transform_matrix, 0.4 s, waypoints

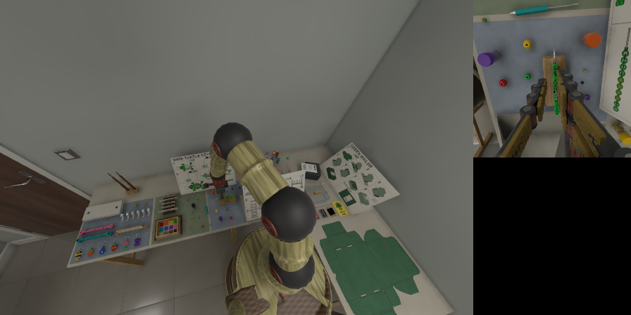R 498 110 125, 0 -1 -100, 99 -12 0, 16. Base. Camera 49 166 1110, 58 -20 -79, -33 -94 0
matrix: 0.125 0.992 0.002 0.498 0.992 -0.125 -0.006 0.110 -0.006 0.003 -1.000 0.125; gripper: 0.016
base: 0.000 0.000 0.000

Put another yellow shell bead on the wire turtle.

matrix: 0.127 0.992 -0.001 0.496 0.992 -0.127 -0.004 0.222 -0.004 -0.001 -1.000 0.104
